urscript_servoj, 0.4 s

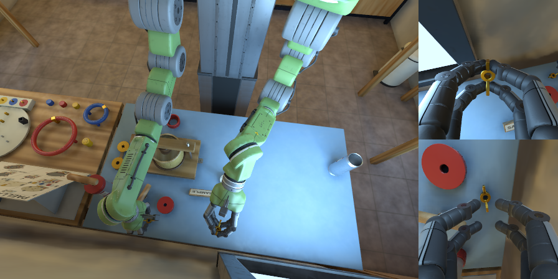R joints 5 5 58 31 35 -109 28, 588 -246 76, 8 -1 -100, 100 4 8, 20, tips 19 -18 147, 18 18 147, -18 18 146, -18 -18 146. L joints -22 -29 75 73 17 -88 122, 580 32 250, 70 -14 -70, -24 -97 -5, 0, tips 18 6 146, 18 -8 146, -18 -7 146, -18 7 146. Torso joints 817. Base. Camera 595 8 909, -40 -6 -91, -14 99 0
servoj([0.0937, 0.0840, 1.0163, 0.5467, 0.6088, -1.9017, 0.4812]) # right
rq_move(216) # right
set_thumb([0.019, -0.018, 0.147]) # right
set_index([0.018, 0.018, 0.147]) # right
set_middle([-0.018, 0.018, 0.146]) # right
set_ring([-0.018, -0.018, 0.146]) # right
servoj([-0.3866, -0.5145, 1.3049, 1.2782, 0.3044, -1.5319, 2.1314]) # left
rq_move(255) # left
set_thumb([0.018, 0.006, 0.146]) # left
set_index([0.018, -0.008, 0.146]) # left
set_middle([-0.018, -0.007, 0.146]) # left
set_ring([-0.018, 0.007, 0.146]) # left
set_torso([0.817])
set_base([0.000, 0.000, 0.0000])

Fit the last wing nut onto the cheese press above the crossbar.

servoj([0.0787, 0.2066, 0.9070, 0.4577, 0.6140, -1.9123, 0.3817]) # right
rq_move(215) # right
set_index([0.018, 0.018, 0.146]) # right
servoj([-0.3887, -0.5174, 1.3051, 1.2809, 0.3018, -1.5318, 2.1332]) # left
set_thumb([0.018, -0.021, 0.129]) # left
set_index([0.018, 0.031, 0.118]) # left
set_middle([-0.018, 0.031, 0.118]) # left
set_ring([-0.018, -0.031, 0.118]) # left
set_base([0.000, 0.000, -0.0001])
